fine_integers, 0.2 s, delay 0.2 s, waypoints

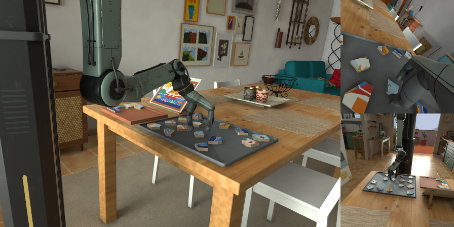R 462 169 41, 0 0 -100, 95 -31 0, 29, tips 20 22 149, 20 90 150, 8 53 90, -13 48 80. Base. Camera -23 -691 371, 36 89 -27, 93 -36 5
46197,16879,4124,-25412,-18443,-85,2949,1960,2247,14855,1962,8959,15021,783,5252,8950,-1333,4799,7959,0,0,0

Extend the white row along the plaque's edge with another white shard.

46258,16857,2577,-25403,-18482,-84,2145,1960,2958,14756,1967,8221,14921,746,5316,8824,-1333,4899,7759,5,31,-2
